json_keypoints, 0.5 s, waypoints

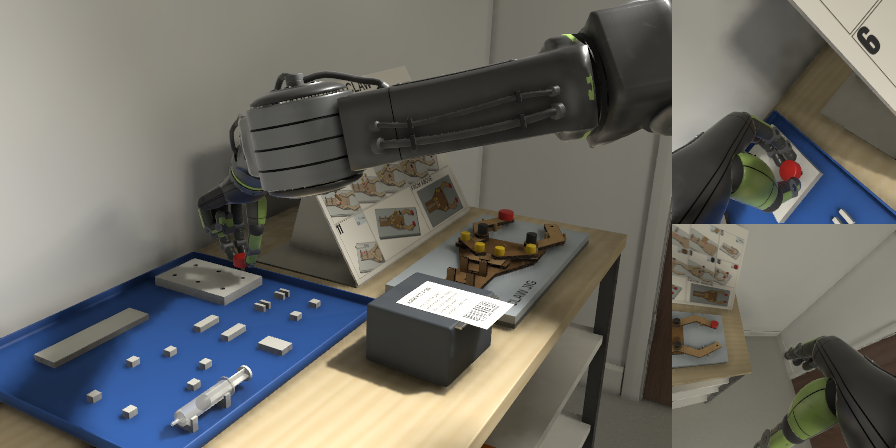R 381 -138 362, 0 0 -100, 100 0 0, 96, tips 15 -12 123, 21 106 124, 4 106 125, -13 107 122, -28 104 102. L 524 512 55, 0 0 -100, -93 -37 0, 18, tips 15 -29 124, 24 -61 126, 7 -62 125, -10 -42 56, -22 -41 51. Base. Camera -465 675 450, 90 -28 -33, -29 -96 0
{"right": {"points": [380.8, -137.6, 482.3, 322.6, -137.8, 362.4, 438.6, -137.8, 362.2], "thumb": [15.0, -12.0, 123.1], "index": [21.1, 105.6, 124.2], "middle": [4.0, 106.3, 125.3], "ring": [-12.5, 106.7, 121.6], "little": [-28.1, 104.4, 102.2]}, "left": {"points": [524.2, 511.9, 175.4, 506.9, 504.8, 55.4, 541.7, 518.6, 55.4], "thumb": [15.4, -29.2, 124.3], "index": [24.2, -61.0, 125.8], "middle": [6.7, -62.5, 125.2], "ring": [-10.2, -41.8, 56.2], "little": [-21.6, -41.4, 51.3]}, "base": [0.0, 0.0, 0.000]}

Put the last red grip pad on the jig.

{"right": {"points": [380.5, -137.8, 482.4, 322.4, -137.9, 362.4, 438.4, -137.9, 362.3]}, "left": {"points": [486.6, 459.1, 210.9, 476.2, 455.5, 90.9, 497.5, 462.1, 90.9], "thumb": [16.1, -40.0, 121.5], "index": [23.2, -53.7, 123.3], "middle": [5.6, -56.6, 122.7], "ring": [-10.0, -41.6, 56.6], "little": [-21.0, -40.6, 52.0]}, "base": [0.0, 0.1, 0.000]}
